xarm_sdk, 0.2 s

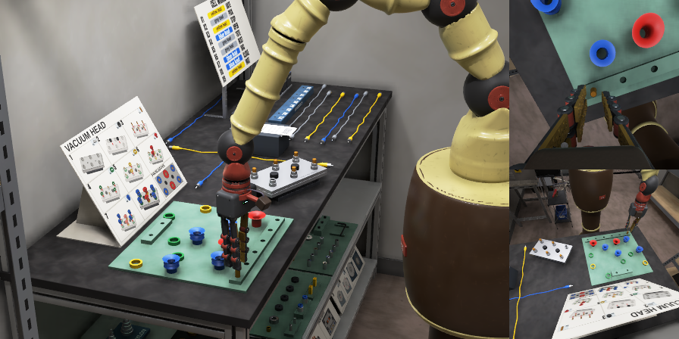R 586 -13 70, 0 0 -100, -59 -81 0, 26. Camera 510 1630 1006, 2 -92 -40, -100 -2 -1
arm.set_servo_cartesian([586.3, -12.6, 70.3, 179.9, 0.0, -36.0])
arm.set_gripper_position(166)

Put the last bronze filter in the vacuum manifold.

arm.set_servo_cartesian([586.0, -12.8, 68.6, 179.9, 0.0, -36.0])
